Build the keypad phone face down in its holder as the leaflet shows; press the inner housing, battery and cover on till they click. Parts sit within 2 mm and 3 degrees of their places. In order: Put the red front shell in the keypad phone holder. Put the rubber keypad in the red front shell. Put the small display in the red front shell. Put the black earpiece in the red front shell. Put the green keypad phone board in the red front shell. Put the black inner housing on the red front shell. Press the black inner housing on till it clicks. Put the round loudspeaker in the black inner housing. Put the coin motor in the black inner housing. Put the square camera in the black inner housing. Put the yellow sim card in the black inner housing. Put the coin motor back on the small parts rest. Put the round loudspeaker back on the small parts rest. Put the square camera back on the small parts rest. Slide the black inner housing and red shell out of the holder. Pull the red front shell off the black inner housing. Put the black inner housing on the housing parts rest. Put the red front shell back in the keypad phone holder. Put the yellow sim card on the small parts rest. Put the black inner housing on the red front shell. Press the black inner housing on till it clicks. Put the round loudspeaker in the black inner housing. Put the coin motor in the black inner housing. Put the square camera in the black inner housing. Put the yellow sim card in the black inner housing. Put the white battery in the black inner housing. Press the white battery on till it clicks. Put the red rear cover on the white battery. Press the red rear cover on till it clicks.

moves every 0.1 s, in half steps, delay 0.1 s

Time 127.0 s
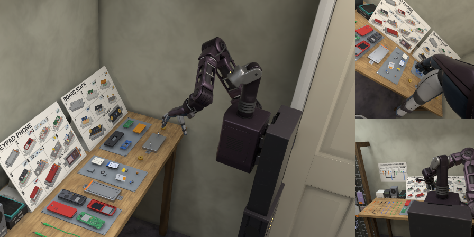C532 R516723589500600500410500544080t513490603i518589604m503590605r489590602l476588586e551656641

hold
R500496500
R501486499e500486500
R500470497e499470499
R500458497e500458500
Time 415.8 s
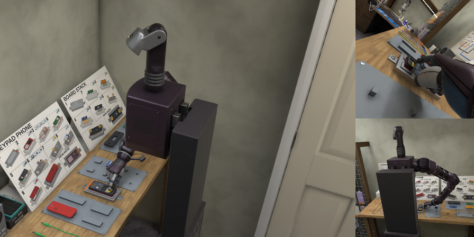C532 R456804589484593468459464416000t527565580i525593601m505534554r492532550l482532546e492714647

hold
hold
hold
hold
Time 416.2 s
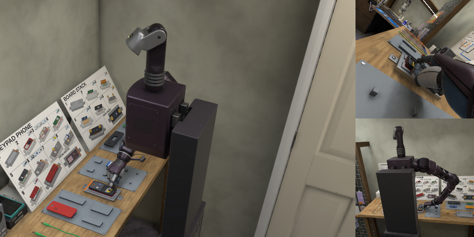C532 R456804589484593468458464416000t527565580i525593601m505534554r492532550l482532546e492714647

hold
R497502500
hold
R496500499
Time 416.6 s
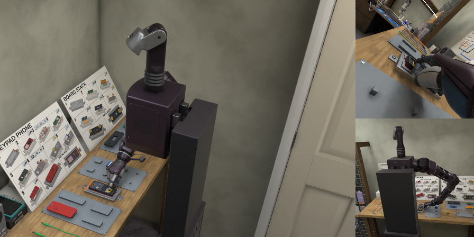C532 R455804589484593468459464416000t527565580i525593601m505534554r492532550l482532546e491714647

R494500500i499499501
R494500500
R496500499
R497500500
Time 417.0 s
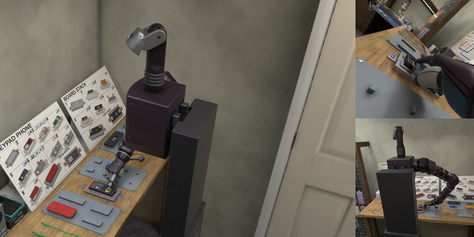C532 R455804589484593468459464416000t527565580i524593602m505534554r492532550l482532546e491714647

hold
Ri500498501
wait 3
Ri500498500
hold
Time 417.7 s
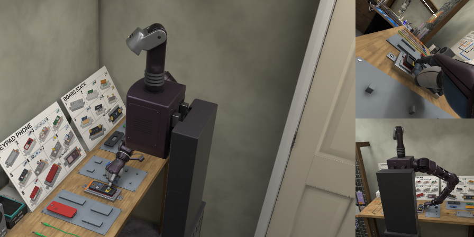C532 R454804590484593468459464416000t527565580i524593602m505534554r492532550l482532546e491714647

R500500497i500499500
Ri500499500
R497500497
hold
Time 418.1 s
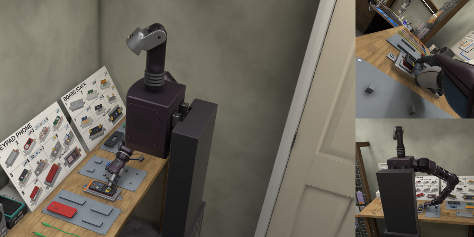C532 R454804589484593468458464417000t527565580i524592602m505534554r492532550l482532546e491714647

R496500499i499498501
hold
hold
Ri500499501
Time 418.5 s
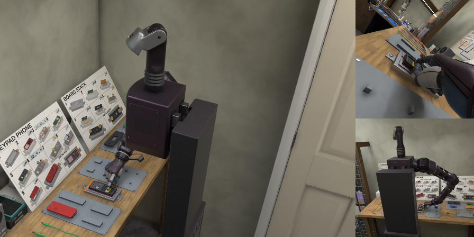C532 R454804589484593468459464416000t527565580i524592602m505534554r492532550l482532546e490714647

R499498499
R500494500
R501490499501506499500
R500488497504520496500i500501499
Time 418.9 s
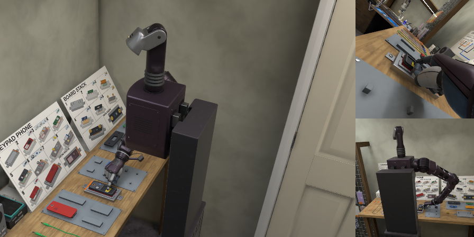C532 R454803590484593468459464416000t527565580i524591603m505534554r492532550l482532546e490713647

R499488496506530494500
R500486494506534494500
R500486494506534494500
R500488494504534493500
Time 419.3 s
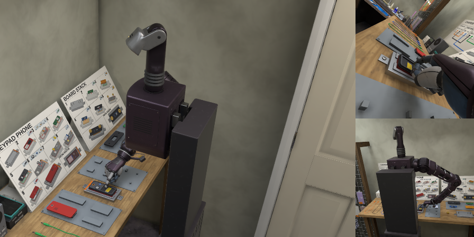C532 R454801589482595475439469427000t527565580i524592602m505534554r492532550l482532546e504715647

R497490491504534493500
R497490489504534493500
R496490490504536493500
R497492491504536493500
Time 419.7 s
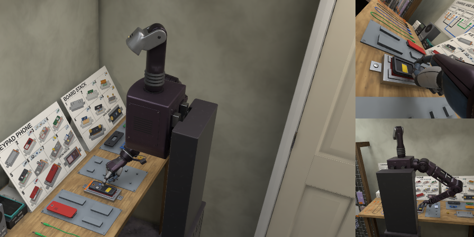C532 R453799588482597481423475441000t527565580i524592602m505534554r492532550l482532546e518720641

R496492493504536493500
R494494491504536493500
R494494489503536492500
R493494487501536493500e546536399
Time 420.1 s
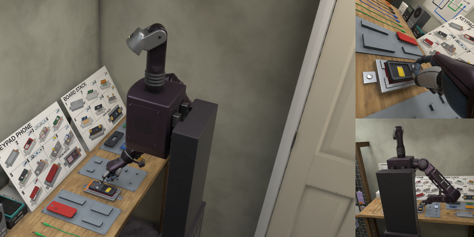C532 R453797587485598489408482466000t527565580i524592602m505534554r492532550l482532546e538730620

R492494489501536493500e536534397
R493494487500536492500e525528400
R493494487500538492500e516524403
R493496487500536492500e509520404
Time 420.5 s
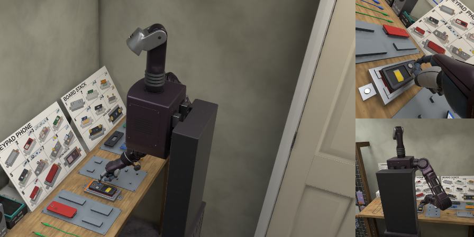C532 R453795585489599492401488491000t527565580i524592602m505534554r492532550l482532546e544736599

R490494487500536492500e501516404
R493494487497536491500e496510414
R493496487497536491500e492508426
R494496489497534491500e489506441
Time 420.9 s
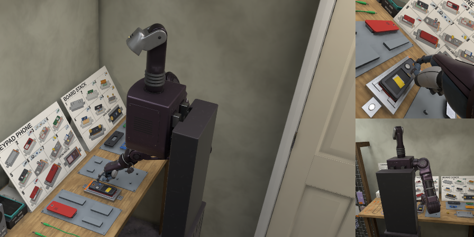C532 R452794582493600493402495519000t527565580i524592602m505534554r492532550l482532546e543739581

R494496491497526494500e492504458
R497498494500514497500e496502479
hold
hold
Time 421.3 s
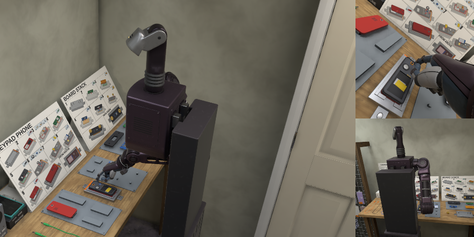C532 R452794581496600492406499534000t527565580i524592602m505534554r492532550l482532546e542739576

hold
hold
R496500499
R494500500
hold
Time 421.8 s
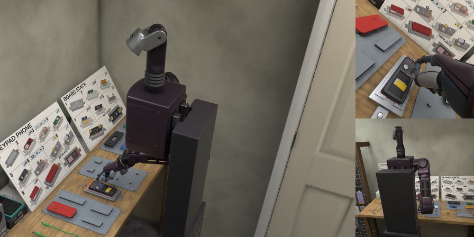C532 R452794581496600493406499534000t527565580i524592602m505534554r492532550l482532546e542740576

hold
R497500497
hold
hold
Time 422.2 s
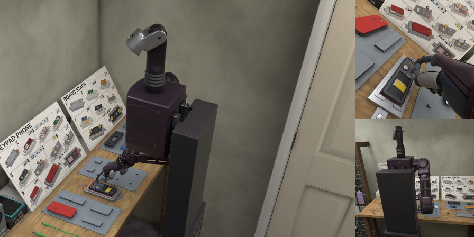C532 R451794581496600493406499534000t527565580i524592602m505534554r492532550l482532546e541740576

Rt500495507i498500501m500500501
Rt498477519i495499501m500501503r500500501l500500501
Rt491448526i491497502m501501505r500501503
Rt489439517i492497501m501502507r500501504l501500503
Rt488448504i494497501m500502506l501501503
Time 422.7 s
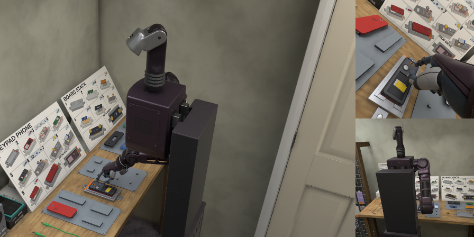C532 R451794581496600493406499534019t523531604i517591603m505535558r492532552l481532546e541740576

Rt492469496r500502503l501501503
Rt496486497l500501502
Rr500501501
hold
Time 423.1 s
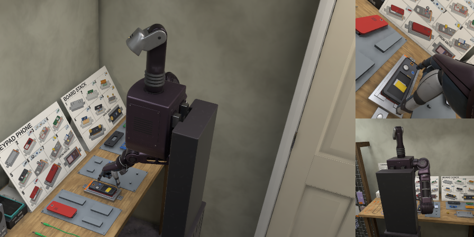C532 R451794581496600493406499534059t513491604i513589604m505536562r492534555l482533550e541740576

Rt503501501i500502499
Rt524515502i502510496m500501512r500499503
Rt546542493i505517491m499521536r499504524l500500511
Rt546565477i508526482m498564538r495535545l495515532
Rt518574462i507520484m499588508r490579528l486551532
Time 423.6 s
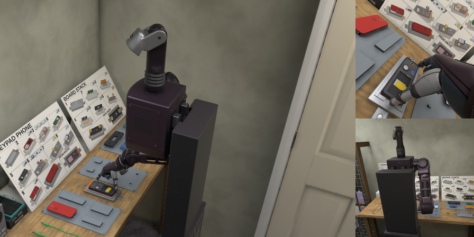C532 R451794581496600493406499534051t539505605i515599600m504539580r492532563l482532553e541740576

Rt490558467i505512489m500569485r494577503l482564511
Ri502505495r500547485l489552489
Rt487513492m501504497r502515490l497517492
Rt495500503i501497502m500484511r501501499l500504497
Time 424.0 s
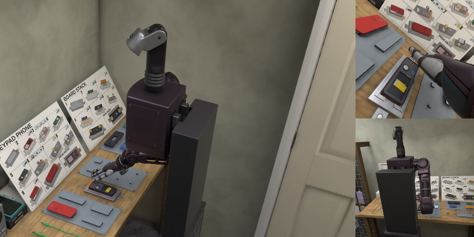C532 R451794581496600493406499534026t553583565i522617586m503627587r485615588l466598577e541740576

Rt493493509i502490509m500437516r502463515l502484509
Rt488487513i502483512m501413484r505424498l510450505
Rt481486511i501480512m501432454r506425465l514436479
Rt483489506m501471456r505458448l511455461
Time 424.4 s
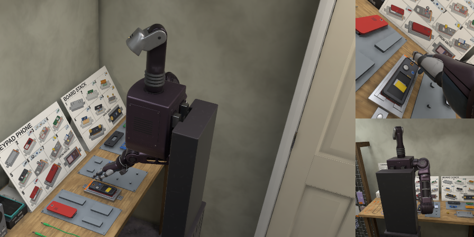C532 R451794581496600493406499534000t543578574i524607594m503562602r487574601l471576587e541740576

Rt490495502l506485468
Rt498498499i500497501m500500494r500500487l503500485
Rt500498500m500500495l501501494
R500502500501492501500
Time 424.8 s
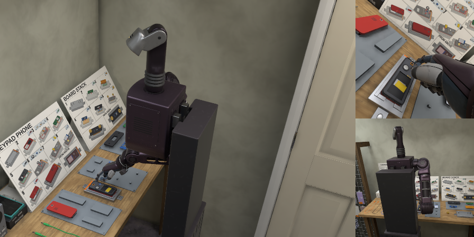C532 R451794581496600493406499534000t527568579i524593601m504533557r492532550l481531549e541740576

R504504504503478506500t500498501m500500498e511494562
R507506507503468509500
R508508509503464509500
R508508509503462509500
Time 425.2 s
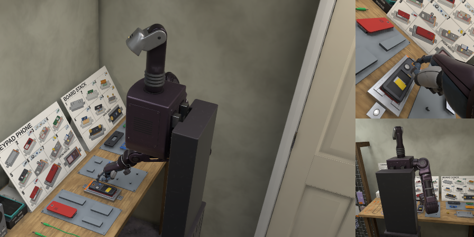C532 R452795582493600494402495520000t528566579i524592602m505533554r492532550l482532546e543739586

R507506507503462509500
R507506507503464509500
R507508507500464508500
R508508509500462508500
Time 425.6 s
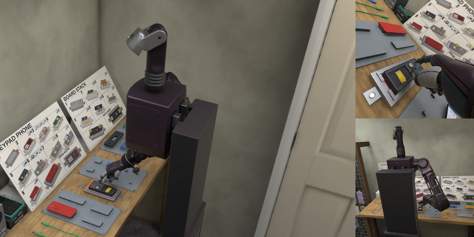C532 R454796584489599494401488492000t528566579i524592602m505533554r492532550l482532546e543735605

R508506509500462508500
R508506509499462510500
R508508509497464508500
R508508509497464508500
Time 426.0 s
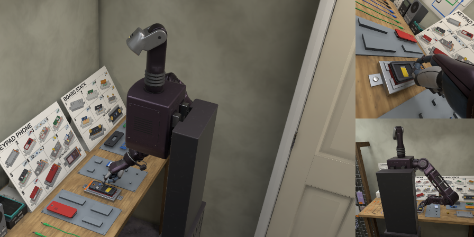C532 R456797586484598490408481465000t528566579i524592602m505533554r492532550l482532546e538728624

R507506507497462508500
R507506507497462508500
R508508509496462507500
R508508509494464508500
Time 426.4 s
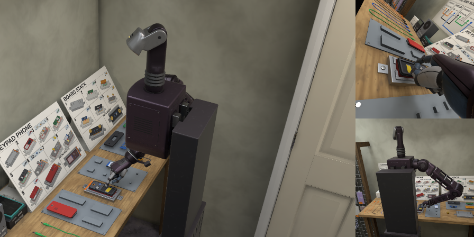C532 R458799587480597483425474439000t528566579i524592602m505533554r492532550l482532546e520718642

R506508509493464507500
R506512506496468504500
R503514503497478503500
R500514497
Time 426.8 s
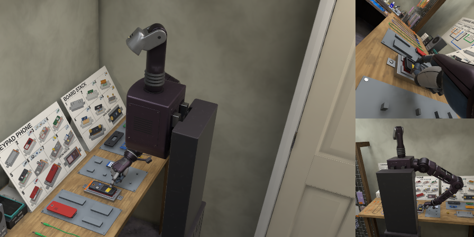C532 R460802590481595475443468424000t528566579i524592602m505533554r492532550l482532546e506714647

R499512496500496500500
R500508497
hold
hold
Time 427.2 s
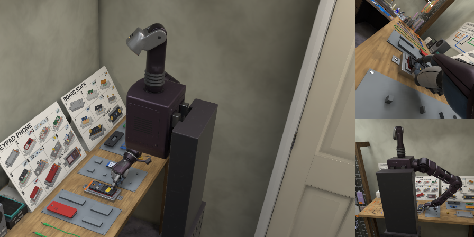C532 R460804589481595474445468423000t528566579i524592602m505533554r492532550l482532546e505715647

hold
R500500497
R499500499
R496500499
R494500500
R494500500
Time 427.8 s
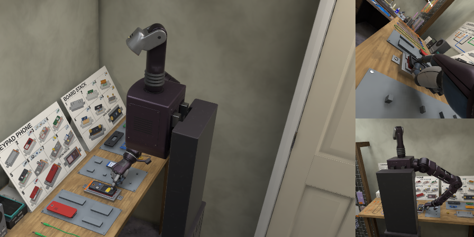C532 R460804589481595474445468423000t528566579i524592602m505533554r492532550l482532546e504715647

R494500500
R494500500
R494500500
hold
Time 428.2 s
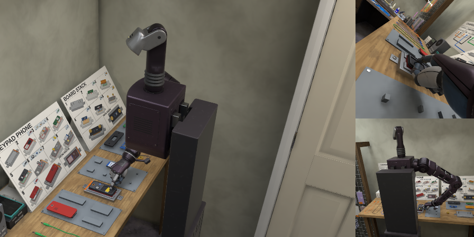C532 R459804590481595474445468423000t528566579i524592601m505533554r492532550l482532546e504715647

Ri500499501
hold
Ri500500501
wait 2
R501500499i500498500
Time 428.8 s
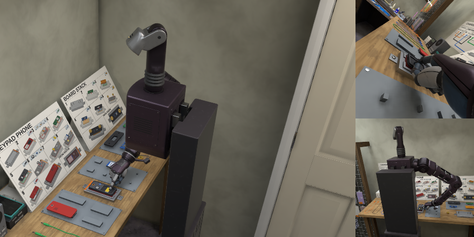C532 R458804590481595474445467423000t528566579i524593602m505533554r492532550l482532546e503715647

Ri499497500
Ri500499500
hold
Ri500501500
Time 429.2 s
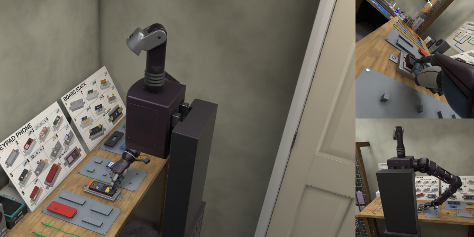C532 R458804590481595474445468423000t528566579i524592602m505533554r492532550l482532546e503715647

hold
hold
R496500499
R493500499
R493500499
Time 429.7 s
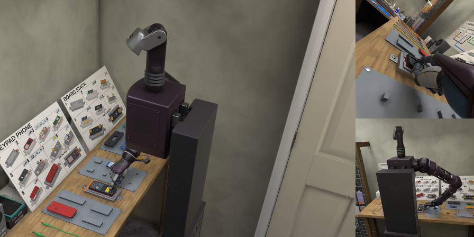C532 R458804590481595474445468423000t528566579i524593602m505533554r492532550l482532546e503715647

R493500499i500500499
R493500499
R494498497i500499500
hold
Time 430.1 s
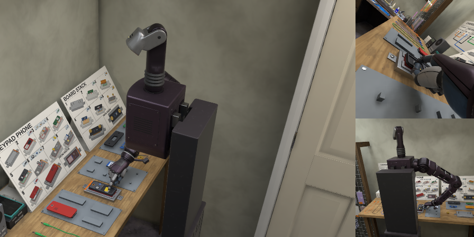C532 R457804590481595474445468423000t528566579i524592601m505533554r492532550l482532546e502715647

Ri500500501
hold
hold
R499500496
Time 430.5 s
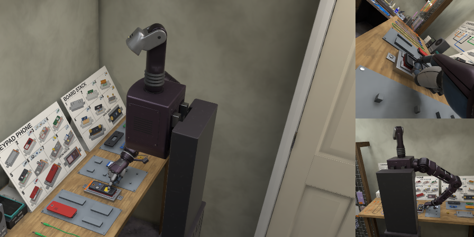C532 R457803590481595474445468423000t528566579i524593602m505533554r492532550l482532546e502715647

hold
R497500494
R497500494
R499500493
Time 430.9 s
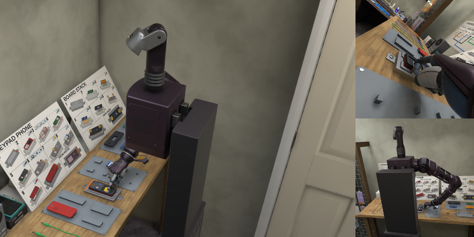C532 R456804589481595474445468423000t528566579i524592602m505533554r492532550l482532546e502716647

R499500493
hold
R499500499
hold
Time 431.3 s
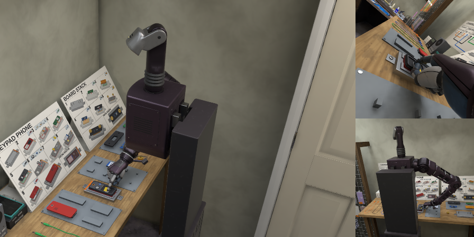C532 R456804589481595474445468423000t528566579i524592602m505533554r492532550l482532546e502716646

hold
hold
R499494499500502500500
R500486497501504499500
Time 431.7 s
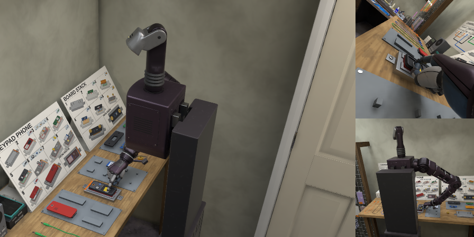C532 R456804589481595474445468423000t528566579i524593602m505533554r492532550l482532546e502716647

R497482494506514494500
R493482493509524492500
R493482493510528493500
R492482491510528493500
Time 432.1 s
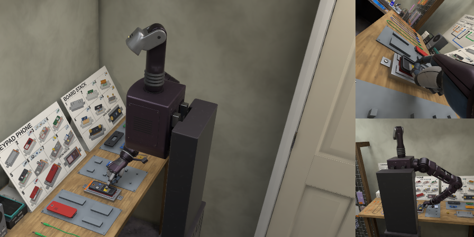C532 R455800588482596480435473429000t528566579i524592602m505533554r492532550l482532546e511717645

R490484490510528490500
R490486493510526490500
R492492497506516494500
hold
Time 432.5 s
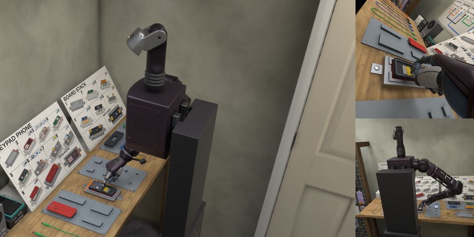C532 R454797587486599490421483442000t528566579i524592602m505533554r492532550l482532546e522721639

R499500499500502500500
R499500499
hold
hold
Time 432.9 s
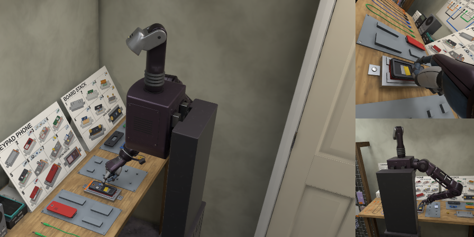C532 R454797587486599490420483443000t528566579i524592602m505533554r492532550l482532546e522722639

hold
R503506503500500503500
R506512509497500506500
R510516510494500506500
R508518509496500504500
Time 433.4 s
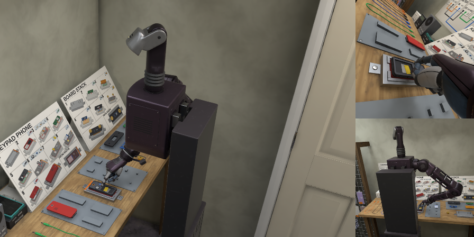C532 R454798588484598489420481443000t528566579i524592602m505533554r492532550l482532546e523722639

R503516506
R500512500
R499510499
R499508499
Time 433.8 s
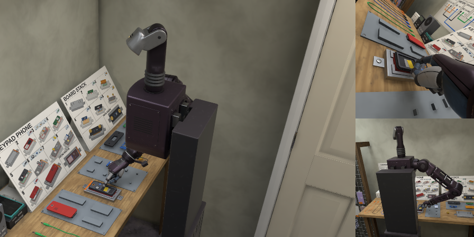C532 R455801589482598487421478443000t528566579i524592602m505533554r492532550l482532546e523722638

hold
hold
hold
R500500497
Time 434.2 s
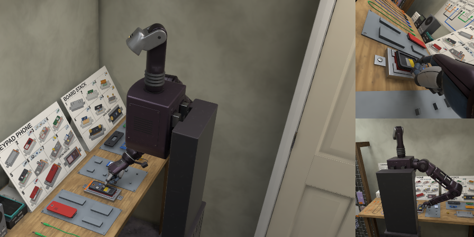C532 R455802589482598487421478443000t528566579i524593602m505533554r492532550l482532546e522722638

R503500497i500499500
R503500497
R503500497i500500499
R503500497
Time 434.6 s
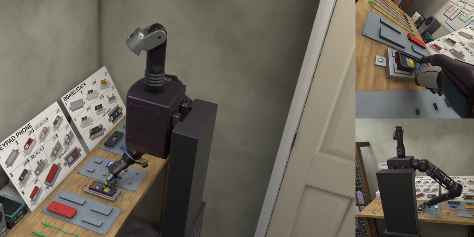C532 R456802589482598487421478443000t528566579i524592602m505533554r492532550l482532546e523722638

hold
R500500497i500500501
hold
hold
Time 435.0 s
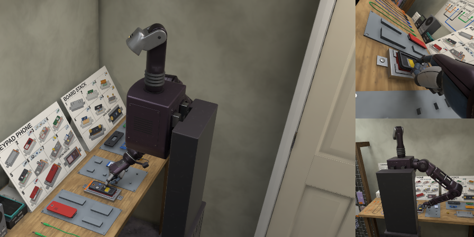C532 R456802589482598487421478443000t528566579i524593601m505533554r492532550l482532546e523722638

Ri500499500
Ri500501499
Ri500500499
hold
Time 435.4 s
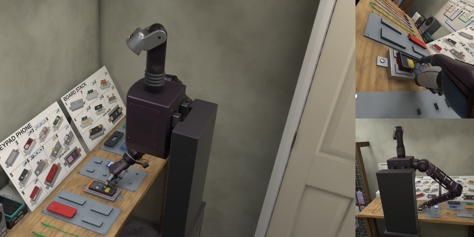C532 R456802589482598487421478443000t528566579i524593601m505533554r492532550l482532546e523722638

Ri500499500
R499500501
R500500503i500500501
R501500504
R501500504
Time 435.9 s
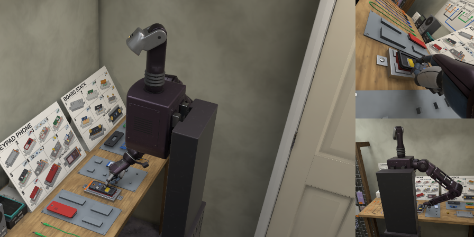C532 R456802589482598487421478443000t528566579i524593602m505533554r492532550l482532546e523722638

R501500501
R503500497i500499500
Ri500500499
R501500496i501500500
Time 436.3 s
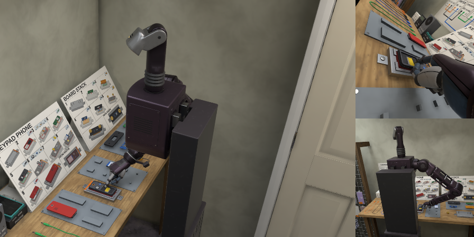C532 R457802590482598487421478443000t528566579i524593602m505533554r492532550l482532546e524722638

R501500496i500499500
Ri500499500
hold
hold
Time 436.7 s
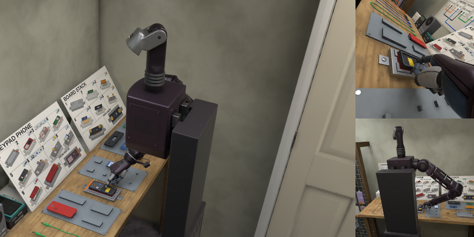C532 R457802590482598487421478443000t528566579i524592602m505533554r492532550l482532546e524722638

R499496499
hold
R504496496
R510498493
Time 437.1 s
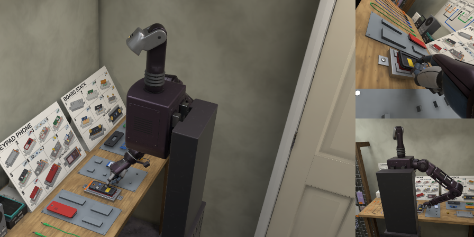C532 R457802590482598487421478443000t528566579i524592601m505533554r492532550l482532546e524721638

R511500492
R507502493
R501504496
R500504497
